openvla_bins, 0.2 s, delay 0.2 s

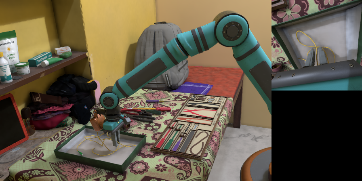R -89 238 1279, 8 93 37, -44 36 -82, 14. Base. Camera 725, -8 -93 -36

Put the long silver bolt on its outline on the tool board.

158 106 147 129 136 132 69 128 128 128
